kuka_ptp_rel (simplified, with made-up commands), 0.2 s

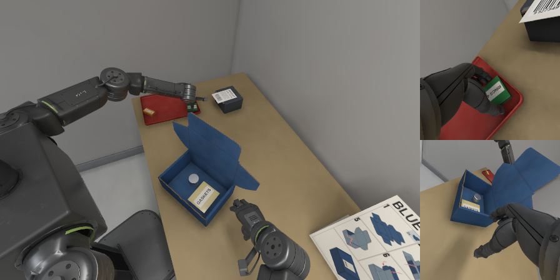R joints 88 90 -91 114 122 -61 -55, 403 -321 981, 2 7 -100, 35 94 7, 74, tips 13 -4 104, 18 83 106, 4 83 105, -11 83 102, -23 82 89. L joints 84 22 -114 51 61 -67 99, 682 273 836, 0 1 -100, -58 -82 -1, 63, tips 13 -2 104, 18 -77 106, 3 -78 105, -10 -77 102, -23 -78 91. Torso joints 706. Base. Camera 242 -348 1571, 40 42 -81, 75 -66 2

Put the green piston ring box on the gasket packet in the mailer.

R: GRIP(73.8)
L: GRIP(54.2)
L: SET_thumb({thumb_x 0.1, thumb_y -3.2, thumb_z 0.1})
L: SET_index({index_x 0.0, index_y 2.9, index_z 0.0})
L: SET_middle({middle_x 0.0, middle_y 2.7, middle_z -0.2})
L: SET_ring({ring_x 0.0, ring_y 4.7, ring_z 0.0})
L: SET_little({little_x 0.0, little_y 3.7, little_z 0.6})
